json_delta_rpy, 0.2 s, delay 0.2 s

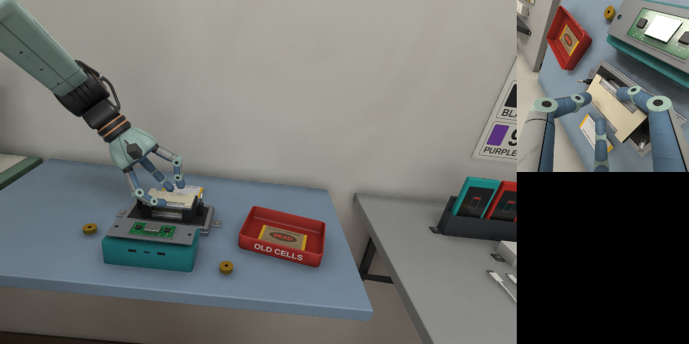R 537 -210 924, -2 -65 -76, 2 76 -65, 47, tips 0 -27 144, 31 13 146, -31 13 146. Camera -53 -348 1275, 90 -7 -44, -2 -99 12

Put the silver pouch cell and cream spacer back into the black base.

{"arm": {"position": {"x": 0.5, "y": 0.0, "z": -7.0}, "grip": 0.23}}
